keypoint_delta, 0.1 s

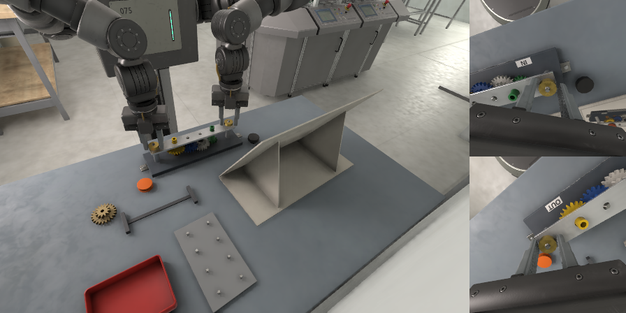R -208 470 495, 0 100 0, 99 0 17, 32. L 10 469 625, 0 100 0, 100 0 2, 37. Base. Camera 1401, 5 71 70, 100 -6 0

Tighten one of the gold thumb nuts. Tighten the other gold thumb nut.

R500500501512500510490500489 L500500500483500491518500508 B500500500
